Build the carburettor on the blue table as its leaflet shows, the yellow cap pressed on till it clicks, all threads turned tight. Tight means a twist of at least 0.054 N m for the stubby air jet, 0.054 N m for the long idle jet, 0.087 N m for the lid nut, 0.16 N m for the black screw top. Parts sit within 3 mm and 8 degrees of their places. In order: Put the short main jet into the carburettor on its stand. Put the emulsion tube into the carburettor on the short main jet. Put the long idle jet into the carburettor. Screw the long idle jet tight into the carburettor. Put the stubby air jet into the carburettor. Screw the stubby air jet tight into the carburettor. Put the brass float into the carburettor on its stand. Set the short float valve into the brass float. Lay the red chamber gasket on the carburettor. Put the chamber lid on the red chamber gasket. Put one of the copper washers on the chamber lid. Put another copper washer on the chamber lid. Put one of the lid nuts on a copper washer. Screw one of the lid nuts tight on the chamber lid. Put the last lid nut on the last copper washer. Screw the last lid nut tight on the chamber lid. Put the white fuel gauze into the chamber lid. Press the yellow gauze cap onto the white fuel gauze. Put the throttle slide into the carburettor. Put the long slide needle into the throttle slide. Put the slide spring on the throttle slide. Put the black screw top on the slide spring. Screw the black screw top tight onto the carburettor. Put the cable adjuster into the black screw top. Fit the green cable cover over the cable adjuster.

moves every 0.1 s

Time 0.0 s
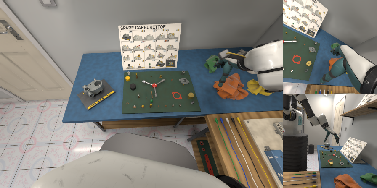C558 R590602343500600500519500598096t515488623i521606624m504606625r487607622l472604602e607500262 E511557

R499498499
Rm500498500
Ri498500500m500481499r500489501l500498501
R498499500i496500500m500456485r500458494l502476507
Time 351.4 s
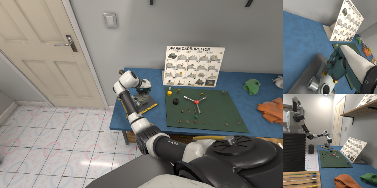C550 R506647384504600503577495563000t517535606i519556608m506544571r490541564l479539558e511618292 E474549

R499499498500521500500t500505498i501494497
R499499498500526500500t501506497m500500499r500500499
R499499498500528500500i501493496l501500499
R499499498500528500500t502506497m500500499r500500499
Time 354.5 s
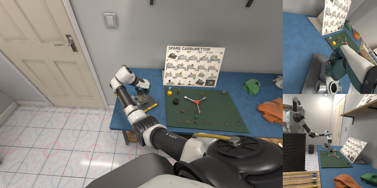C550 R506647384504600502590496543006t517532606i518562608m506544574r490541566l479539560e508611300 E474549

R500499499501459499500
R500499499501475499500
hold
hold
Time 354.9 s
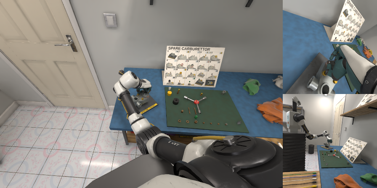C550 R506647384504600503573495568006t517532606i518562608m506544574r490541566l479539560e511618291 E474549

R499499499500500500500
Rt500505500i500495500
hold
Ri500495500
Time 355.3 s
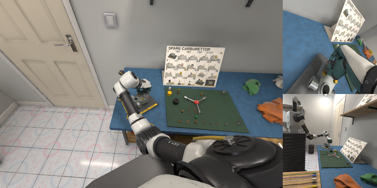C550 R506648384504600503573495568001t517535607i518559608m506544574r490541566l479539560e511618291 E474549

Rt501498500i501495500
Rt501502497i501495497
Rt502514491i503486490m500500497r500500498l501501498
Rt503524484i505479483r500500497
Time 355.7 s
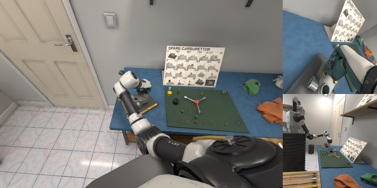C550 R506648384504600503574495568001t518534606i519556607m506544573r490541565l479539559e511618291 E474549

Rt504527481i505478482m500500497l501500497
Rt504528480i506476481m500500497r500500497l501500497
Rm500500497r500500497
R500498499500505500500i506475480m500500497l500500498
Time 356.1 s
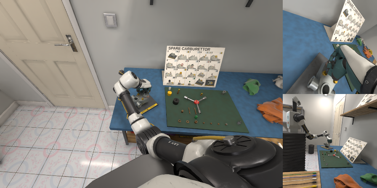C550 R506647384504600503574495567000t517535607i518557608m506544569r490540561l479539555e511618291 E474549

R500498499500513500500m500500497r500500497l500500498
R500499498500522500500
R500499498500526500500m500500497r500501497l500501498
R500499498500528500500
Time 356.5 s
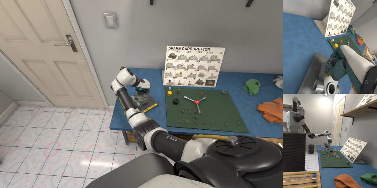C550 R506647384504600502591495542000t516535607i519556608m507544565r490541558l479540553e509614297 E474549

R499499498500528500500m500500497r500501498l500501498
R499499498500529500500
R499499498500529500500
R499499498500528500500t508527479m500501499r499501499l500501499
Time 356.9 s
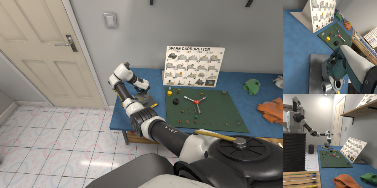C550 R505647384505600500600495503000t514535607i519556608m507544563r491541557l479541552e505604306 E474549

R499499498500525500500
R500499499500519500500
R500499499500510500500
Rt505515491i503486491
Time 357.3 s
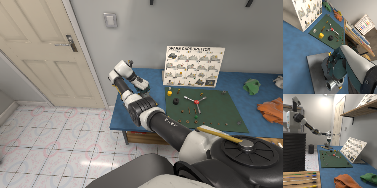C550 R505647383505600499598495481000t513535607i519556608m507545563r490542556l478542551e504596313 E474549

Rt501500500i500499500
Rt500498500i500502500
Rt500496500i500505500
Rt501495500i499507500m500499503r500500502l500499501
Rt503496500m500499507r501497503l501497503
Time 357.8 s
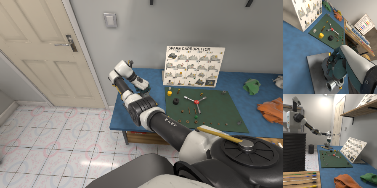C550 R505648383505600499598495481005t513532607i518560608m507545563r490542557l478541551e504596313 E474549

Rt504498500i499502500m500498507r500498506l501498505
Rt503501500m500499507r500499504l500499503
Rm500500505r500500503l500500502
Rr500500502l500500502
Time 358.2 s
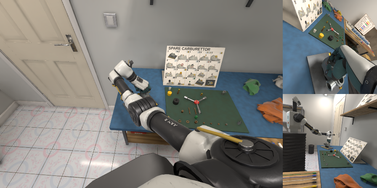C550 R505648383505600499598495481007t517531607i518563608m507543572r490540562l478539555e504596313 E474549

Rt500501500r500500502
Rm500500501r500500502
Rr500500502l501500502
Rr500500502
hold
R499498499500498500500l500500501
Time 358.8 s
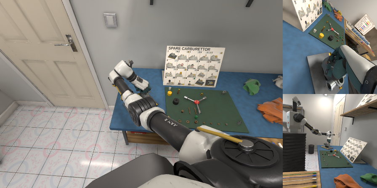C550 R505648383505600499598495481006t517532607i518563608m507543574r490540566l479539559e504596313 E474549

R500498499500486500500
R500498499500473500500
R501498498500463499500
R501497499501459499500
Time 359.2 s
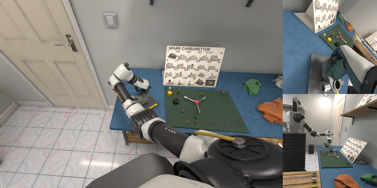C550 R506647384505600501598495520006t517532607i518563608m507543574r490540566l479539559e506606305 E474549

R501498499501459500500
R500498499500465500500
R500498499500478499500
R499499499
